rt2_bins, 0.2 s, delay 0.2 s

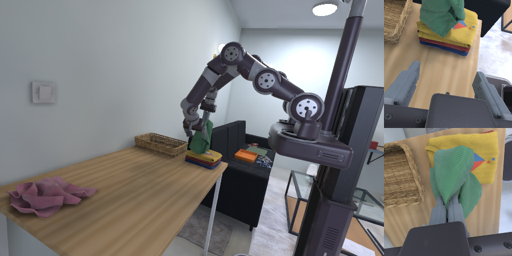R 568 -185 279, 9 0 -100, -100 0 -9, 7. L 522 56 237, 2 -70 -71, -100 -4 1, 85. Base. Camera 181 969 463, 37 -91 -19, -91 -40 14

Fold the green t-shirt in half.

0 128 128 128 128 128 128 240 139 114 131 111 128 124 24 128 128 128
